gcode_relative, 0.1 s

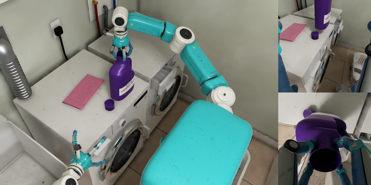R 560 -277 1186, -1 0 -100, -59 -81 0, 44, tips 0 -27 123, 29 0 123, 0 31 123, -29 0 123. L 395 145 1071, 31 -90 -31, -53 -44 72, 126, tips 0 88 113, 88 0 114, 0 -88 114, -88 0 114. Camera -22 452 1983, 35 -55 -76, -82 -57 4

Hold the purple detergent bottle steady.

T1 G91 G1 X-8.0 Y20.7 Z0.3 A-0.1 B-0.1 C1.2 S29.6
T2 G91 G1 X-0.2 Y4.9 Z-8.1 A-2.8 B-1.4 C-0.8 S126.1
